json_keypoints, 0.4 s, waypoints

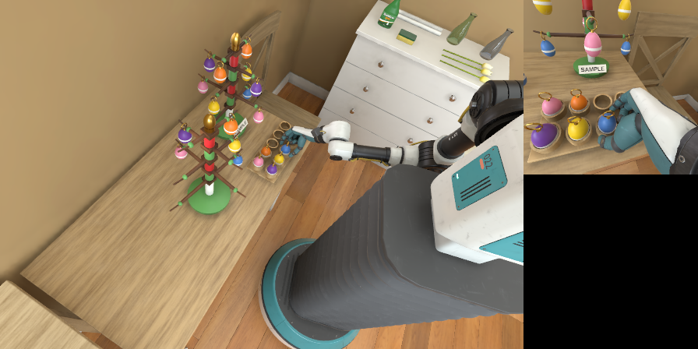R 383 -345 44, 35 36 -86, 70 -71 -1, 34, tips 15 13 125, 15 80 126, 6 43 74, -10 40 66, -22 39 60. Base. Camera 451 361 904, 0 -54 -84, -96 -25 16
{"arm": {"points": [340.1, -388.2, 147.8, 363.8, -326.3, 44.3, 401.4, -364.6, 43.9], "thumb": [14.6, 13.0, 124.6], "index": [14.5, 80.3, 125.9], "middle": [5.8, 43.1, 73.9], "ring": [-9.6, 40.3, 65.5], "little": [-21.6, 39.1, 59.7]}, "base": [0.0, 0.0, 0.000]}

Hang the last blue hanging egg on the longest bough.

{"arm": {"points": [340.1, -388.1, 147.9, 367.9, -330.4, 44.3, 397.3, -360.3, 44.0], "thumb": [14.7, 20.3, 124.6], "index": [14.6, 68.4, 125.9], "middle": [5.8, 43.2, 74.1], "ring": [-9.5, 40.3, 65.6], "little": [-21.4, 39.2, 59.8]}, "base": [0.1, -0.1, 0.000]}
